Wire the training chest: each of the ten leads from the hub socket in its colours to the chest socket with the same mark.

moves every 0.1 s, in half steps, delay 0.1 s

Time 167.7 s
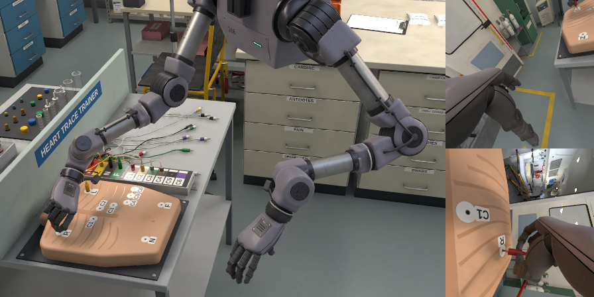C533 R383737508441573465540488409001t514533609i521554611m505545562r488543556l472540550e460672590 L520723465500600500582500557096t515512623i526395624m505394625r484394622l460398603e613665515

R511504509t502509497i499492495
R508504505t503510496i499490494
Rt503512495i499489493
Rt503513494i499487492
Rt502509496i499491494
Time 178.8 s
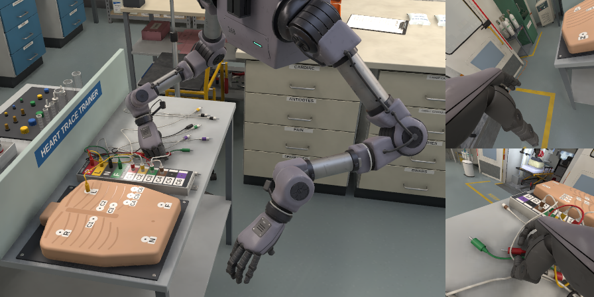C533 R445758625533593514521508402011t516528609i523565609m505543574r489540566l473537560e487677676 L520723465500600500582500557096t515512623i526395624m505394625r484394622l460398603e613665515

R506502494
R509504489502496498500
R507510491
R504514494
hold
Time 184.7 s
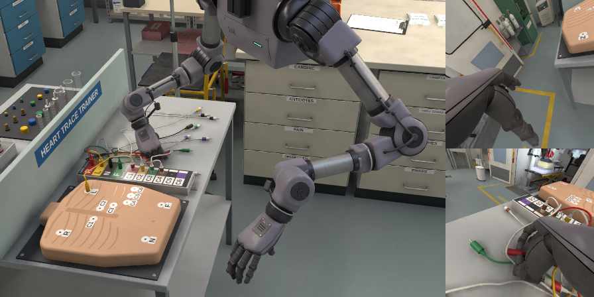C533 R444756622536591519528509404002t514532608i521552610m505545562r488543556l472540551e485681669 L520723465500600500582500557096t515512623i526395624m505394625r484394622l460398603e613665514

R498450500500512500500t502506499i499493497
R516446503500520500500t502506498
R528450500500524498500t502508497i499492495
R546472491498526498500t502510496i499490494
R557492484498526500500t502511495i499489493
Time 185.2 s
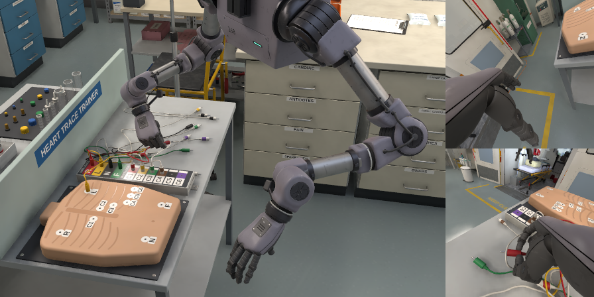C533 R447743621538591514513510401002t514531609i521552610m505545562r488543556l472540551e485674681 L520723465500600500582500557096t515512623i526395624m505394625r484394622l460398603e613665514

R563506482500526500500t503513495i499488492
R563508480500526500500t503509497i500492495
R559514482500524500500t503510496i499491494
R551520487500520500500t503511495i499489493
R534528492500512500500t503513495i499488492
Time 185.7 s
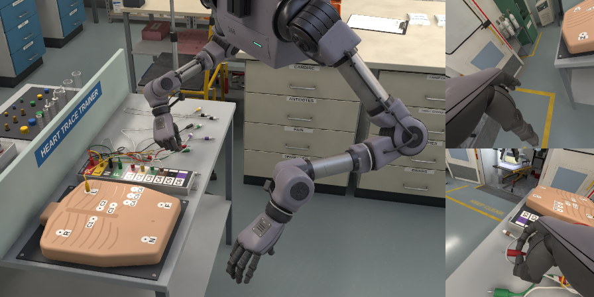C533 R462745616540591505490509401002t514532609i521552611m505545562r488543556l472540551e502672684 L520723465500600500582500557096t515512623i526395624m505394625r484394622l460398603e613665515

R516530497t503514494i499487491
R504532500
R502532500500500500500
R502534500t504514494
R502532502
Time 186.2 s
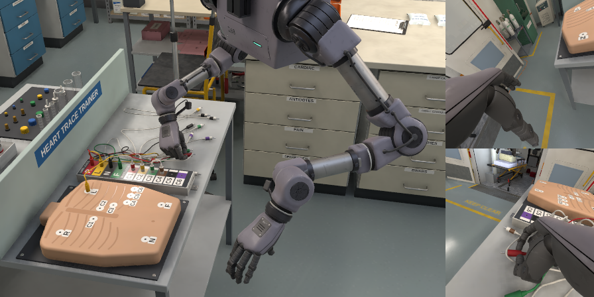C533 R465753614541591503486509401002t513532609i521552611m505545562r488543556l472540551e509674678 L520723465500600500582500557096t515512623i526395624m505394625r484394622l460398603e613665515

R502528502
R502524504
R502516504t503510496i499493494m500499503r500499502l500499502
Rt502502499i500504498m500499506r500497506l500499504
Rt502496500i501512499m500499509r500499507l501498508
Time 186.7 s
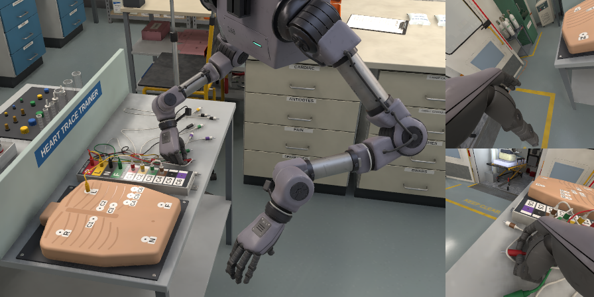C533 R465758614541591502486509401001t514533609i521553610m505545564r488543557l472539552e508677675 L520723465500600500582500557096t515512623i526395624m505394625r484394622l460398603e613665515

R504502502t502494500i501512499m500501507r500498507
Rt501494500i501510500m500500506r500499505
Rt501495500i501507500l500500502
Rm500499502
Rt500499501i500502500
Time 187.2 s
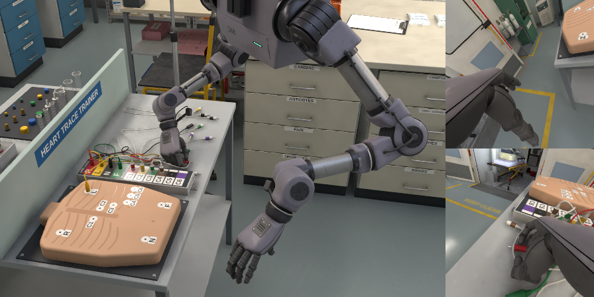C533 R466759615541591503486509401013t516527608i523567609m505544574r489540566l473538559e509677675 L520723465500600500582500557096t515512623i526395624m505394625r484394622l460398603e613665515

Rt500505500i500495499m500500499r500500499l500500499
Rt500509498i499491497m500500497r500500497l500500497
Rt501512496i499488496
Rm500500497r500500497l500500497
Rt500503499i500497500m500500497r500500497l500500498
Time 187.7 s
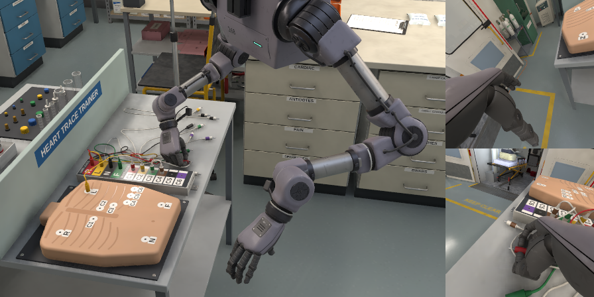C533 R466759615541591503486509401001t516536606i522559607m505544571r489540563l473538557e509677675 L520723465500600500582500557096t515512623i526395624m505394625r484394622l460398603e613665515

Rt500498501i500501501m500500497l500500498
Rt499496502i500503502m500500497r500500497l500500498
Rt499497502i500502502r500501499l500501499
Rm500500501r500501502l500500501
Rm500500503r500500503l500500503
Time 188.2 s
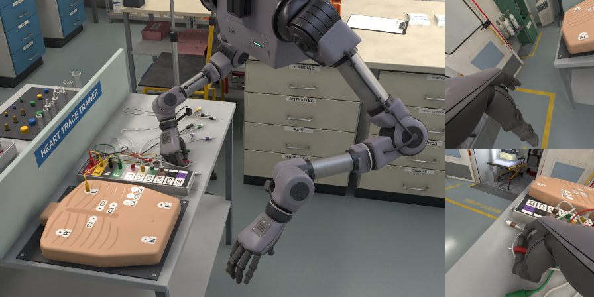C533 R466759615541591503486509401004t515533608i522561609m505544567r489541560l473538554e509677675 L520723465500600500582500557096t515512623i526395624m505394625r484394622l460398603e613665515

Rm500500504r500500503
Rm500500503r500500502l500500502
Rt500499500i500501500m500500502r500500502
Rt500496500i500503500m500500502r500499502l500500502
Rt500493500i500505500m500500502r500499502
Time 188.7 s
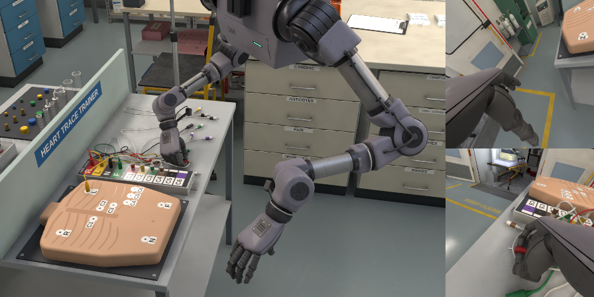C533 R466759615541591503486509401004t515533608i522562609m505544572r489541564l473538558e509677675 L520723465500600500582500557096t515512623i526395624m505394625r484394622l460398603e613665515

Rt500493501i500505501m500500502r500500502
Rt500494501i500504501
Rt500496501i500503501
R498500500500502498500t500496501i500503500
R494500498500504496500
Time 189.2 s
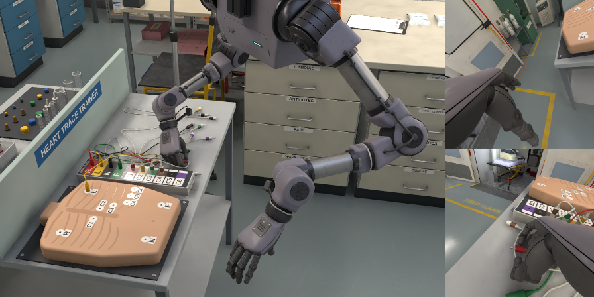C533 R466759615541591503486509401014t515526608i523567610m505544574r489540566l473538559e509677675 L520723465500600500582500557096t515512623i526395624m505394625r484394622l460398603e613665515

R488500497499506492500
R482500497501506490500
R484500497501506490500t500504499i500496499m500500499r500500499
R488500497500506494500t500508497i499493497m500500497r500500497l500500497
Rt501509497i500491497
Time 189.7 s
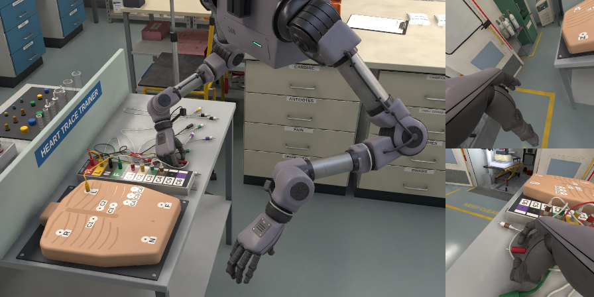C533 R462758614547588501482511402014t516526608i523566609m505544574r489540566l473538559e504678674 L520723465500600500582500557096t515512623i526395624m505394625r484394622l460398603e613665515

Rm500500497r500500497
Rt500502500i500498500m500500497r500500497l500500498
Ri500501501m500500497l500500498
Rt499499501m500500497r500500498
R496502498500498498500t499498501i500502501m500499500r500500499
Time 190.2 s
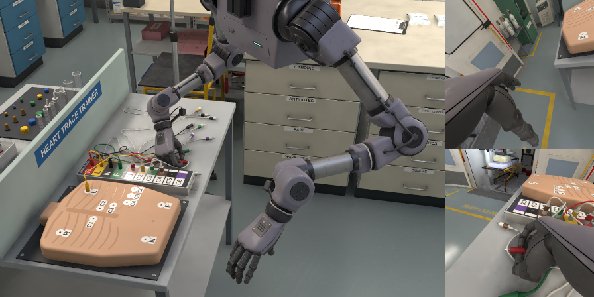C533 R462758614548588500481510402004t516533606i522560607m505544569r489540561l473538555e503678675 L520723465500600500582500557096t515512623i526395624m505394625r484394622l460398603e613665515

R494502496t500495502i501505502m500500504r500500503l500500503
R494500496t500493502i501507502m500500506r500500505l500500505
R498500500t500493501i501506501r500500505
Rt500496500m500500503
Rm500500501
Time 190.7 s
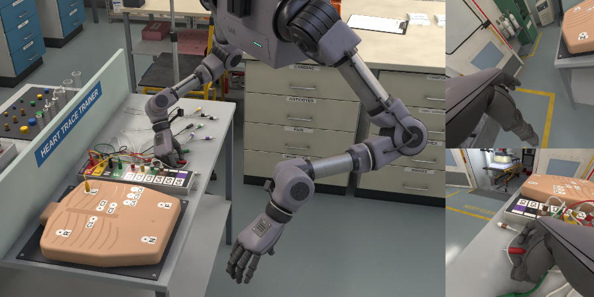C533 R461759613548587500482511402015t515525608i523567609m505543573r489540565l473538559e502678674 L520723465500600500582500557096t515512623i526395624m505394625r484394622l460398603e613665515

hold
Rt500501500i500499500
R500504500500506500500
R500506500500512500500t500504499i500496499m500500499r500500499l500500499
R500506502500512500500t500507498i499494498m500500497r500500497l500500497
Rt501508498i500493498
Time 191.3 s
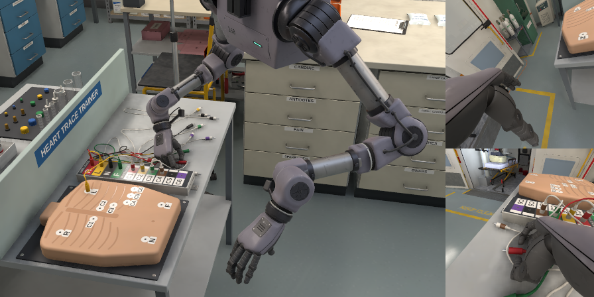C533 R461759613548587498477510403012t516527608i523565608m505543574r489540565l473538559e503678674 L520723465500600500582500557096t515512623i526395624m505394625r484394622l460398603e613665515

Rt501507498m500500497r500500497
Rt500505499i500496499m500500497r500500497l500500498
Rt500504499i500497499m500500497l500500498
Rt500504500i500496500m500500497r500500497l500500498
Rt500506499i500495499m500500497l500501498
